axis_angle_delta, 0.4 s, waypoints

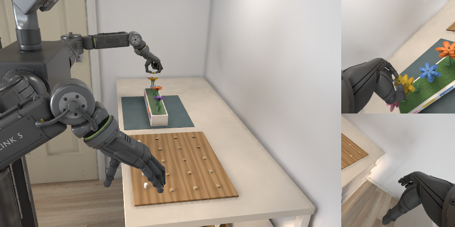R 360 -439 286, 0 0 -100, 100 0 0, 81, tips 13 -10 103, 18 89 104, 3 90 105, -11 90 102, -24 88 86. L 436 594 176, 0 0 -100, -100 -9 0, 10, tips 14 -23 91, 15 -54 92, 5 -37 56, -8 -35 50, -18 -34 45. Base. Camera 376 -924 661, 9 90 -42, 100 -8 4

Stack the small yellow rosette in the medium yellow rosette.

right position: 0.0 0.0 0.0
left position: 0.0 0.0 -1.6; gripper: 0.0; thumb: 0.0 -0.1 -0.1; index: 0.0 0.4 -0.2; middle: 0.0 0.0 0.0; ring: 0.0 0.0 0.0; little: 0.0 0.0 0.0
base: 0.0 0.0 0.0
